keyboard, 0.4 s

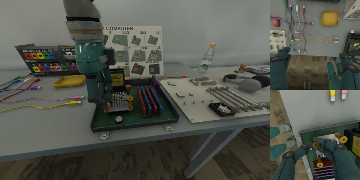R -89 162 201, 0 100 1, 0 -1 100, 8, tips 0 -14 145, 12 12 146, -12 12 147. L -425 -78 258, -1 100 0, 99 1 14, 126, tips 0 75 145, 12 -74 147, -12 -74 147. Base. Head -8 33. Camera 235, 0 54 84, 100 0 0

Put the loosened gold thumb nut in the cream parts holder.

R> d2 w1 q45 x8 thumb 0 1 0 index 0 -2 -1 middle 0 -1 -1
